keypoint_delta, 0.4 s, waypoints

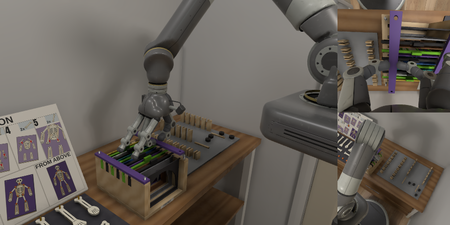R -26 407 809, 0 100 -1, -65 0 -76, 15, tips 0 -21 157, 30 124 157, 0 17 160, -30 126 156. Base. Camera 559, 1 35 94, 100 -4 0

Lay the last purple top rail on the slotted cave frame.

R514506515493500489511501511t500515491i500500500m500475484r500500501 B500500500
